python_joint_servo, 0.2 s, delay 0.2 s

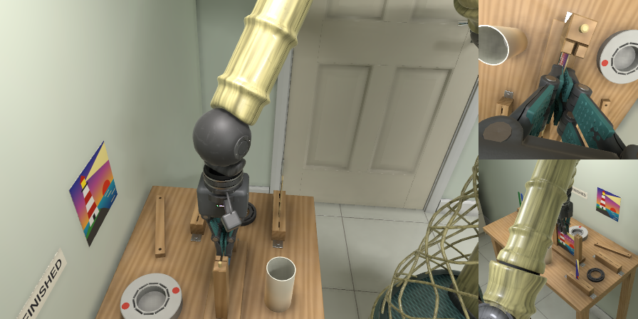R joints 129 4 16 94 -24 -40 144, 798 -110 153, 0 0 -100, 88 -47 0, 1. Torso joints 644. Base. Camera 952 330 691, -30 -74 -60, -93 38 0
arm.servo_j([2.255, 0.067, 0.287, 1.634, -0.416, -0.695, 2.518])
arm.gripper.move(0.001)
torso.move(0.644)
base.move(0.000, 0.000, 0.000)

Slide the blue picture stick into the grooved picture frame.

arm.servo_j([2.259, 0.072, 0.289, 1.639, -0.414, -0.690, 2.515])
arm.gripper.move(0.022)
